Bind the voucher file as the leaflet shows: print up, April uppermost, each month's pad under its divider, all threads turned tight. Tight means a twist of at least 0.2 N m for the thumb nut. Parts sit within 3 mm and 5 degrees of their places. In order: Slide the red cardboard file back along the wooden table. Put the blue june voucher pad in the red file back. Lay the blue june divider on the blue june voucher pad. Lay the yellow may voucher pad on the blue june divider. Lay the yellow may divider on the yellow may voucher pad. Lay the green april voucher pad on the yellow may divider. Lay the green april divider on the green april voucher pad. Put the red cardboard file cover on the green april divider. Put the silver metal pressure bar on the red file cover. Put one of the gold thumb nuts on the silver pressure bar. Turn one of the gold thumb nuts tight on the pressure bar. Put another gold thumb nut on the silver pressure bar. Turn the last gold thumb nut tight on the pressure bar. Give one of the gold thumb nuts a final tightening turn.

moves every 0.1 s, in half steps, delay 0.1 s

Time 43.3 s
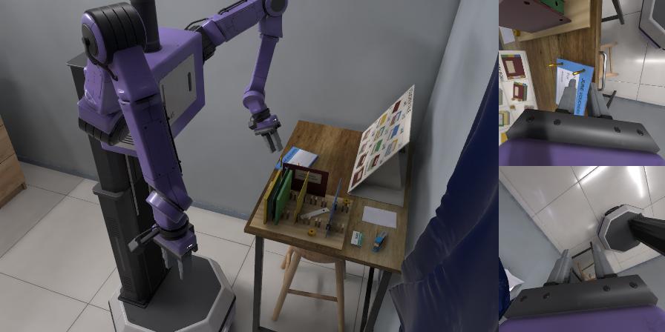C538 R465698411500600500423500564040e445563431 L533728577541585468429552547024e521600612

L529452436451556490500e474508541
L531448433447560490500e499514511
L529446429446564492500
L529444425448568486500
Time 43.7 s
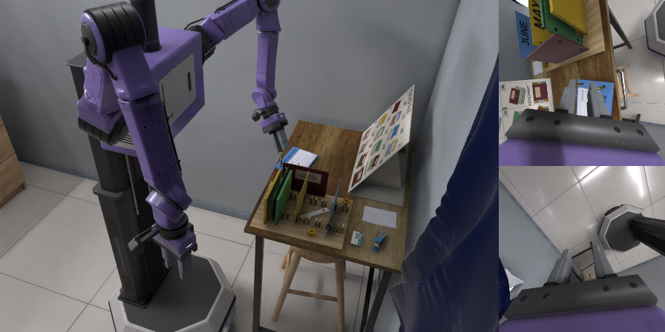C538 R464697411500600500423500564040e445563431 L538722568533572439444567549024e517600619

L530444423453568477500
L534448423458566464500
L539450423464562452500
L541454422469558443500e528536472
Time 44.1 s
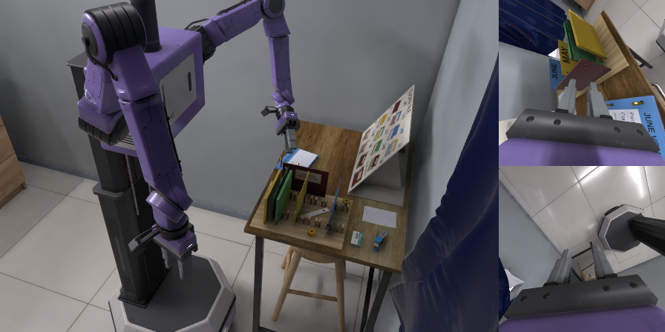C538 R465698411500600500423500564040e445563431 L544712554509546412473586543024e521605617

L544456421471554439500e531532462
L545462424479554437500
L544470426490554434500
L544478430504552432500
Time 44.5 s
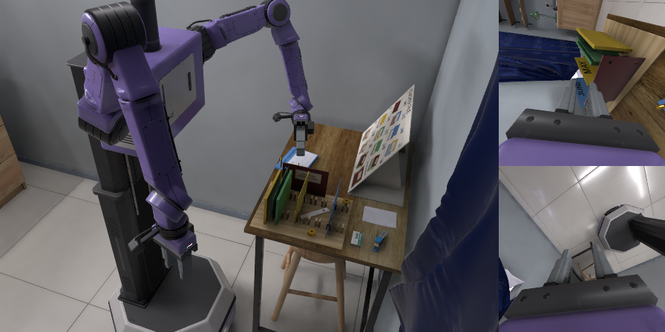C538 R464697411500600500423500564040e445563431 L551705542491531405515594530024e526611611

L542486434513548432500
L543492437519546431500
L542494438523546431500
L543496441525548432500
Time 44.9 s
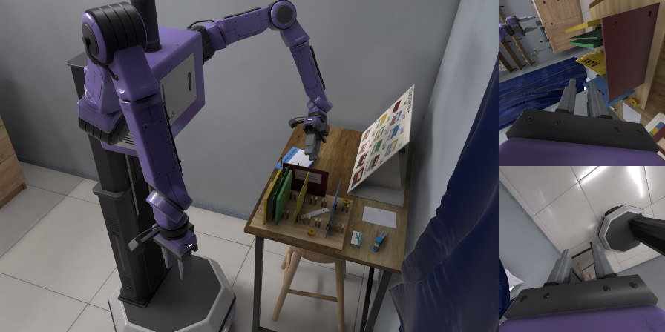C538 R465698411500600500423500564040e445563431 L558702531478541411556579523024e530608600

L542498446530548435500e505452401
L540504454538550441500e500452385
L538508459548550448500
L536510462552552453500
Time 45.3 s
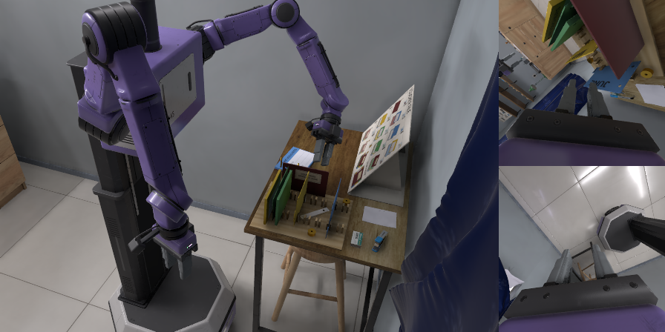C538 R465698411500600500423500564040e445563431 L563702523475559423583554515024e531601585

L535512464556550455500
L536512467557550456500
L537510470559550457500
L538508470556548457500
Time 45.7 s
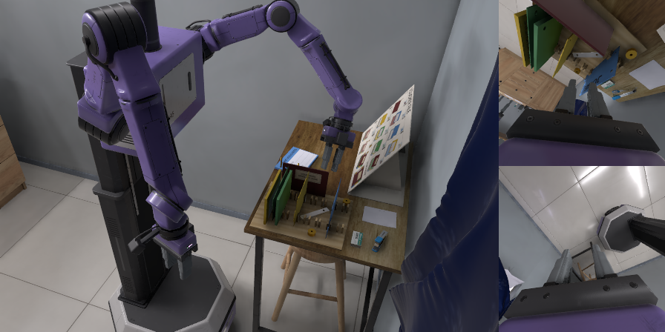C538 R465698411500600500423500564040e445563431 L570704516477587456597524498024e528596563

L537508472553546460500
L533512477546540465500
L526518480540532471500
L518526487526522480500e485530456
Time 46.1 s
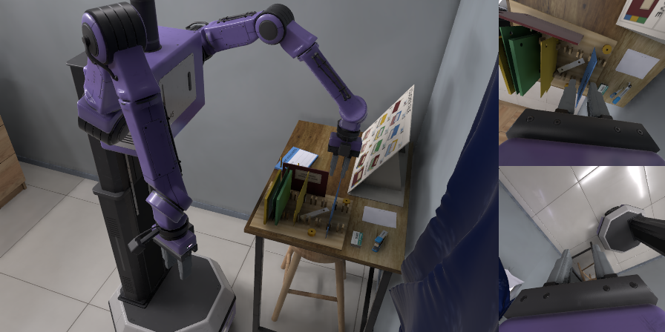C538 R464698410500600500423500564040e445563431 L576705512490599488597506476024e521598544

L511532492515512488500e501528485
L504526497e511520501
L503516499
hold
